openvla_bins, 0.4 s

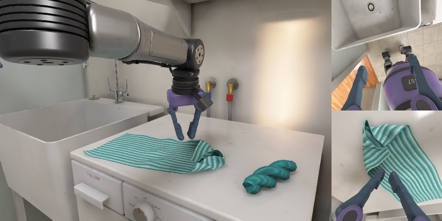R 53 61 608, 3 92 40, -98 11 -16, 12. L -563 -148 729, 2 97 24, 81 13 -58, 100. Camera 273, -2 -97 -24

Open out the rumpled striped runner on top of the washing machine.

130 155 134 142 133 132 30 128 128 128 128 128 128 255
